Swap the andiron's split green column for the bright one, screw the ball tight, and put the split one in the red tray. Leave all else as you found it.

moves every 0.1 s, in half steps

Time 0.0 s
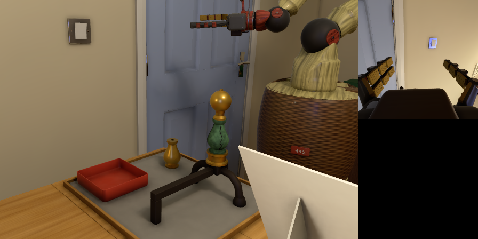C517 R514504545405507530471510405132e651428551

R499498502
R496496495500498500500
R493492483502494499500
R486488467506488500500
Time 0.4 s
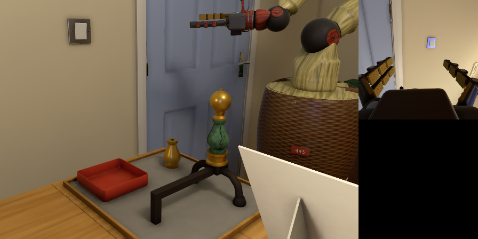C517 R513503543404507527474511404132e651428551

R479484452508480500500
R474482435512474498500
R471480417515470500500
R471482404516466499500
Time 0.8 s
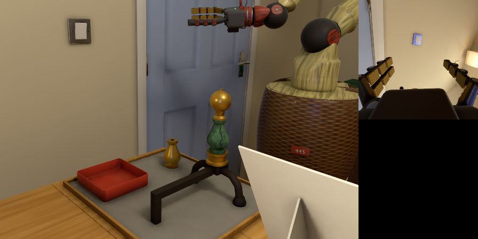C517 R508500530401506512489519402132e649428551

R474486399518462497500
R479490398520462496500
R486492393521462494500
R490498392523460493500
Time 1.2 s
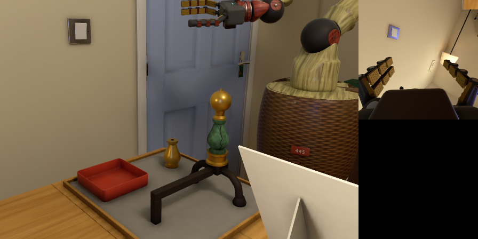C517 R503499505402510484518535408132e645427551

R495504395524460491500
R500510396526460490500
R504514394528460487500
R509524397531462484500
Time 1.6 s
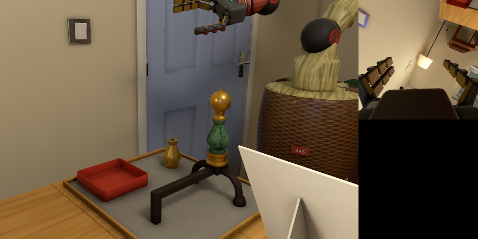C517 R503502482411523462545549425132e640424549

R512530400532464480500
R518538407532468474500
R522542414532472469500
R531542422533474465500
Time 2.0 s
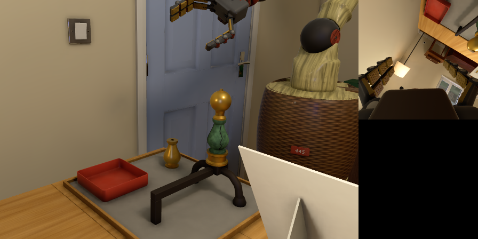C517 R506511463427550453569553450132e631420545

R541540429532478461500
R552538436532480461500
R564532441532482461500
R571524451532482461500
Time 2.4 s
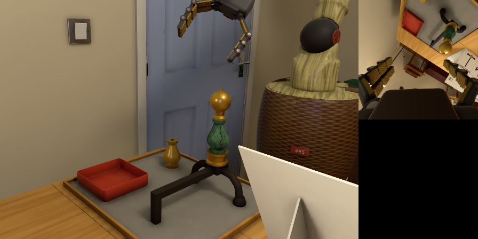C517 R517519450451578460587540472132e622416539

R572516463533482463500
R568510475530482468500
R560504486525486473500
R548500494519490480500
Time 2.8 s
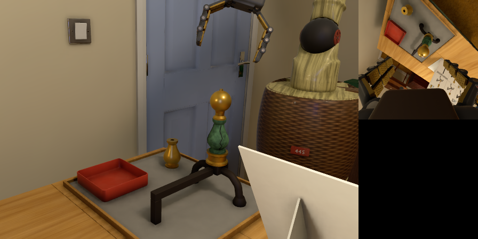C517 R530521445473593474596525489132e616414532

R535498498512492484500
R520496498507494489500
R509498502503498495500
hold
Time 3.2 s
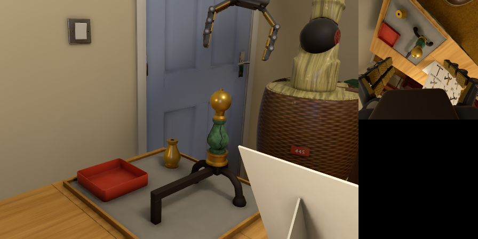C517 R534521444479595478598520492132e614413530

hold
R501496502
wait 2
R501494502
hold
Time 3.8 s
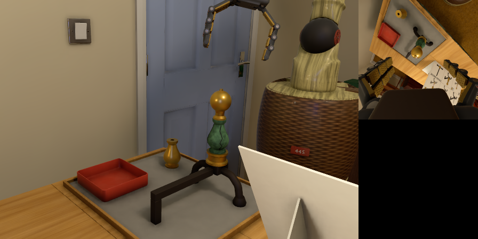C517 R534521444479595477598520492132e614413530

hold
hold
R498508499503500497460
R491520492508500493460
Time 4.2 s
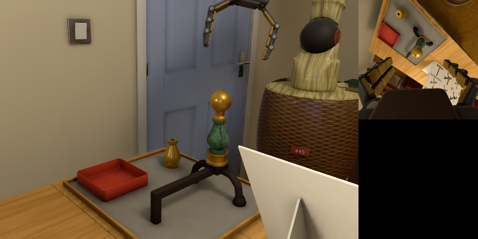C517 R533521444480595478598519493132e613413529

R483536484515500487460
R475548478519500482500
R472560475523500478460
R472568475523500478460
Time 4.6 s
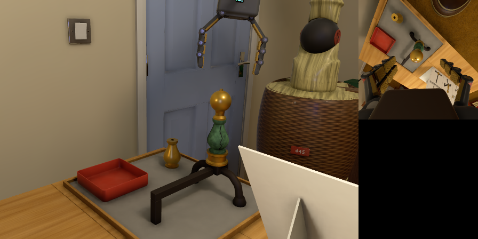C517 R529531439492599492600507494114e599418514

R481568485516500485460
R492562494508500493463
R501548502
R503532503
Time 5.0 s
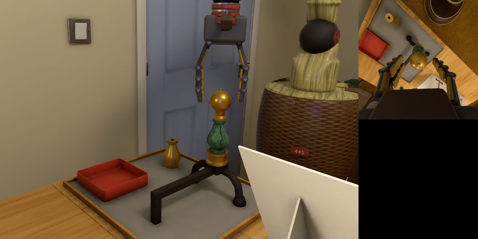C517 R525545437500600501600500495077e589425504

R503516503
hold
R502498499500500500500
hold
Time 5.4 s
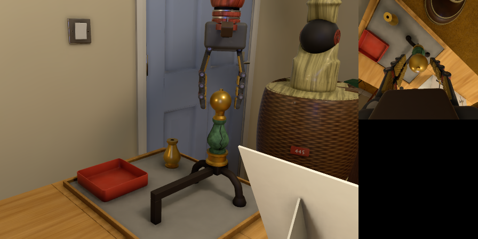C517 R526548437500600500600500495068e589426503

hold
hold
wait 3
R503496503
hold
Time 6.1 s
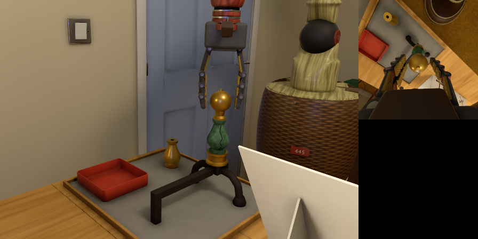C517 R526548437500600500600500495068e589426503

hold
hold
R500496500500500500470
R499494498
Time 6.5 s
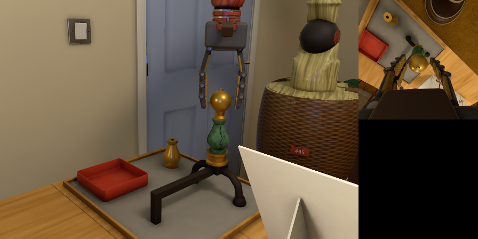C517 R526548437500600500600500495068e589426503

hold
hold
hold
hold
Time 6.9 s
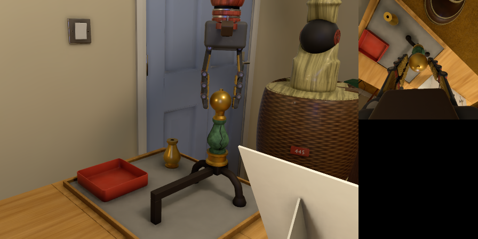C517 R526547436500600500600500495053e589426503

hold
R501496502500496500500
R501498502500478500500
R501500502500454500500
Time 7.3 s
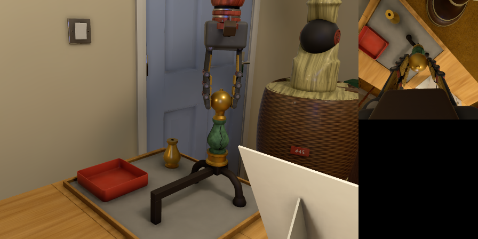C517 R526547436500600500600500506049e589426503

R501500502500424500500
R501500502500400500500
R501498502500390500500
R501498502500388500500
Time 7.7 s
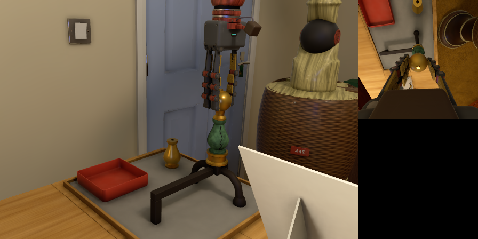C517 R526547436500600500571500571049e588425503

R501498502500388500500
R501496502500390500500
R500496500500390500500
R500496500500388500500
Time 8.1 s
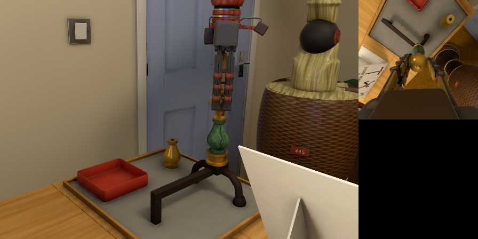C517 R526547437500600500496500600049e588425503

R500496500500388500500
R500496500500390500500
R500496500500390500500
R500494500500388500500
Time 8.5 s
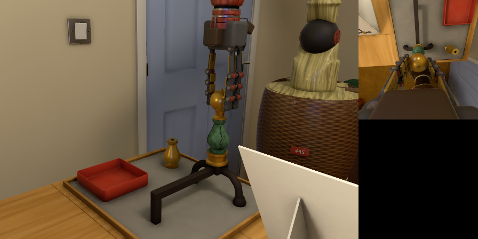C517 R526547437500600500424500565049e588425503

R500494500500388500500
R500494500498390501500
R502494499498390501500
R502494499500388500500
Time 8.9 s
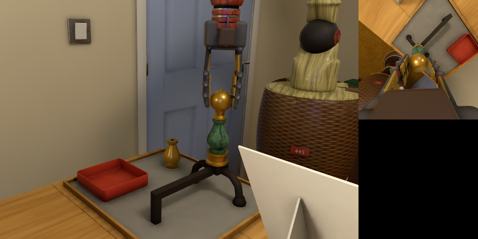C517 R526547437500600500401500489049e588425503

R502492499501388502500
R502492499500388500500
R502492501498390501500
R502492501498390501500
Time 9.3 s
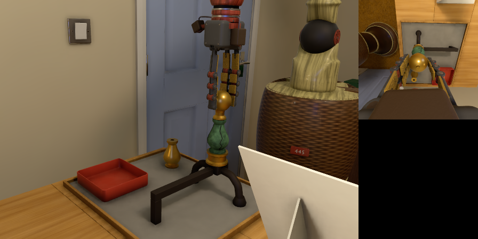C517 R526547436501600500440501420049e588425502

R502490501498388501500
R502490501499388502500
R502490501499390502500
R502490501498394501500
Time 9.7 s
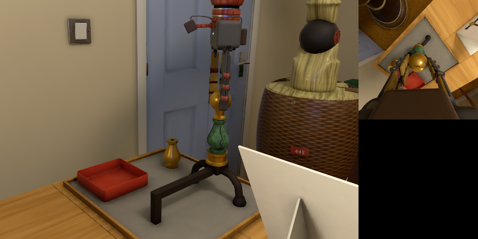C517 R526547436500600501508501400049e588424503

R502490501498412501500
R502490501498436501500
R501490502500464500500
hold
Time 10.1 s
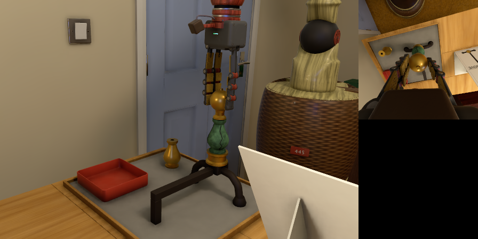C517 R526547436500600501555500417049e588424503

Re500512500
hold
hold
R502496501
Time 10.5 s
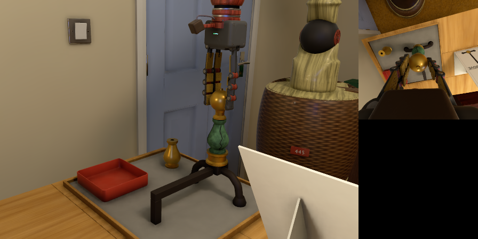C517 R526547436500600501555500417049e589425503

hold
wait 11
R502496501500500500513
R501494502
R501492502
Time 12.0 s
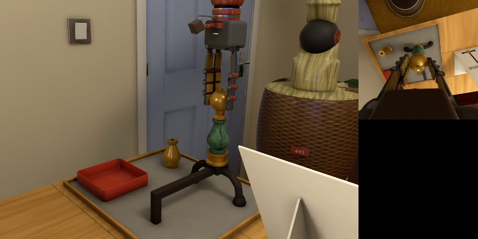C517 R526547436500600501555500417049e588425503

hold
hold
hold
hold
R502498501
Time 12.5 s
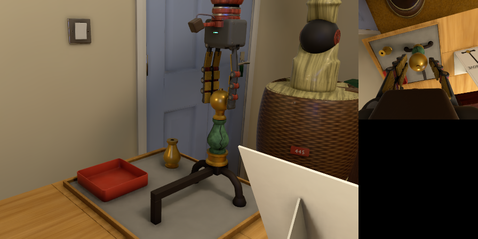C517 R526546436500600501555500417062e588425503

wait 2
R502498501
R501500502
R501500502498510501500
R501498502498530501500
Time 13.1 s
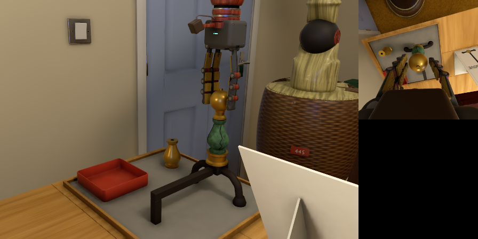C517 R526547436500600500555500416062e588425503

R503496503500556500500
R503496503500582500500
R502498501500598500500
R501498502500604500500
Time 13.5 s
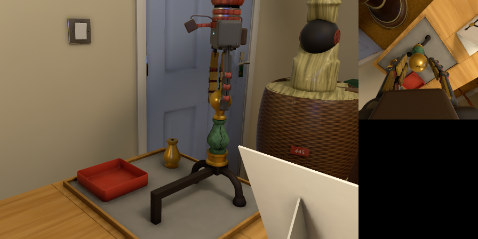C517 R526547436500600500500500400062e588425503

R501498502500604500500
R501496502500604500500
R502496501500604500500
R502496501500604500500
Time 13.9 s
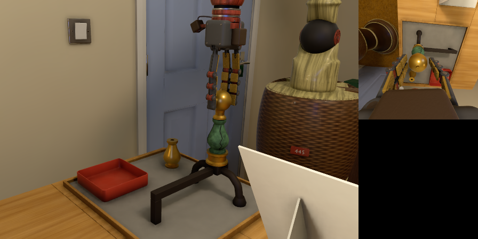C517 R526547436500600500438500422062e588425503

R502496501500604500500
R501496502500606500500
R501498502498606501500
R501498504498604501500
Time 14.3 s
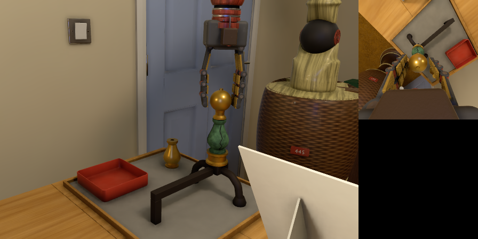C517 R526547436500600500400500498062e588425503

R503496503499604498500
R502494501499604498500
R501496502500604500500
R501498502500604500500
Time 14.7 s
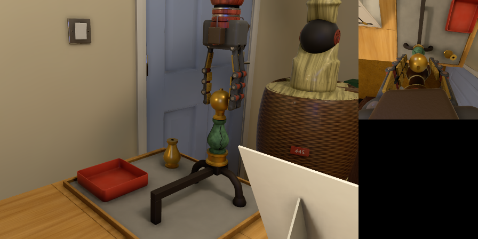C517 R526547436500600500427500569062e588424503

R502498501500604500500
R502496501500604500500
R502496501500604500500
R501496502500606500500
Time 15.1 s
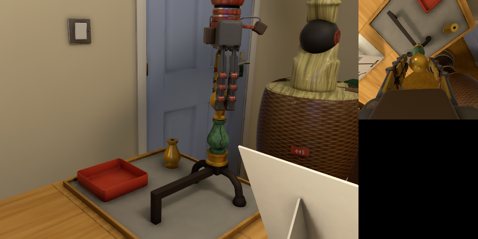C517 R526547436500600500496500600062e588424502

R501498502500606500500
R501496502498604501500
R502496501498604501500
R503496503499604498500
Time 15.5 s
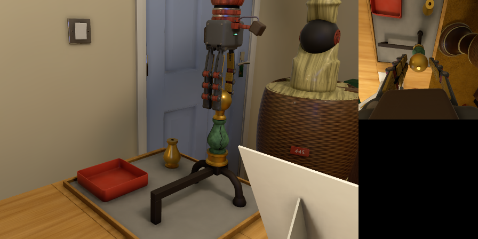C517 R526547436500600500568500574062e588424502

R502498501499604498500
R501498502500604500500
R501496502500604500500
R502496501500604500500
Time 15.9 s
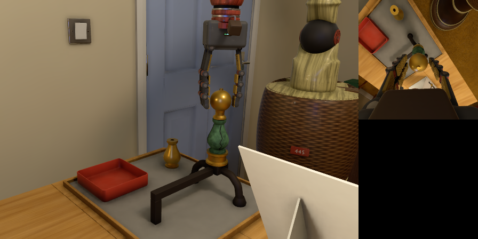C517 R526547436500600500600500505062e588424502

R502496501500596500500
R502498501500574500500
R501498502500548500500
R501498504500522500500
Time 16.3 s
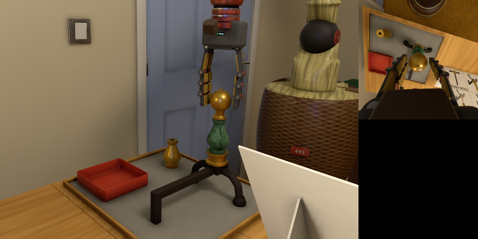C517 R526547436501600500587500452062e588424502

Re502510499
R502496501
hold
hold
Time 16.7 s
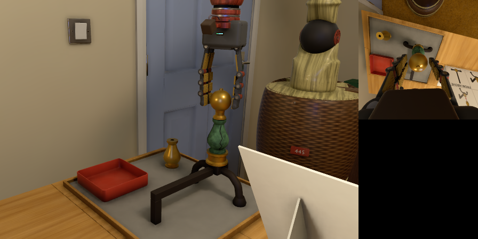C517 R526547436501600500586500449062e588424502

R502498501501500502476
hold
hold
hold
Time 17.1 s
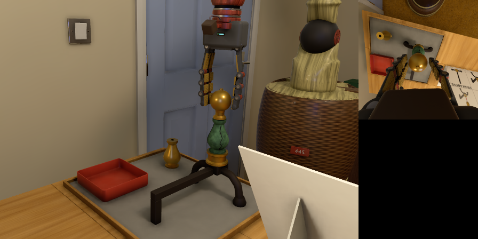C517 R526547436500600501586500449061e588424502

R501496502
hold
hold
hold
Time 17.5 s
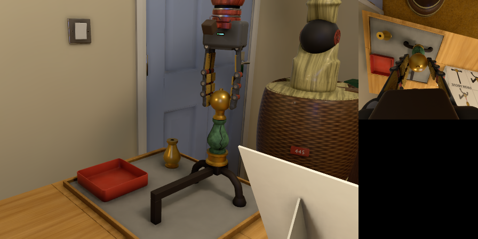C517 R526547436500600501586500449049e588424502

hold
hold
R501496502500490500500
R501496502500470500500
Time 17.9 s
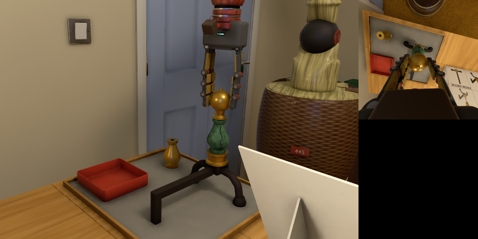C517 R526547436500600501588500452049e588424502

R501496502500444500500
R501496502500418500500
R501496502500402500500
R501496502500398500500
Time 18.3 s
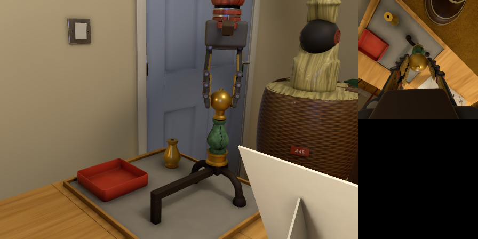C517 R526547436500600500600500505049e588424502

R501496502500396500500
R501496502500394500500
R501496502500396500500
R501496502500396500500
